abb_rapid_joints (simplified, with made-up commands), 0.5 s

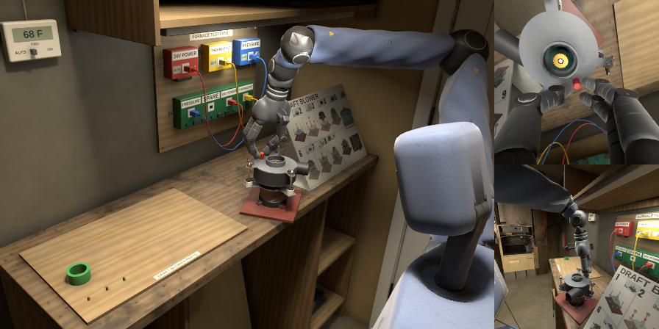R joints 157 44 -132 111 -77 34 85, 681 -332 167, 22 0 -98, 45 88 10, 14, tips 0 -19 177, 15 19 178, -15 16 178. Torso joints 358. Base. Camera -30 583 654, 58 -70 -42, -76 -65 4
MoveAbsJ [156.9,43.8,-131.6,111.3,-77.3,33.7,85.0], v10, fine, tool0;
g_MoveTo 14.4;
Set_thumb [0.0,-19.4,176.7];
Set_index [15.2,18.8,178.3];
Set_middle [-15.2,16.2,177.8];
Set_torso [358.2];
Set_base [0.0,0.0,0.0];

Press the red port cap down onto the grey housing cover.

MoveAbsJ [158.2,43.5,-131.8,109.7,-78.8,35.1,82.9], v50, fine, tool0;
g_MoveTo 15.0;
Set_thumb [0.0,-19.5,176.7];
Set_index [15.2,18.4,178.3];
Set_middle [-15.2,18.2,178.0];
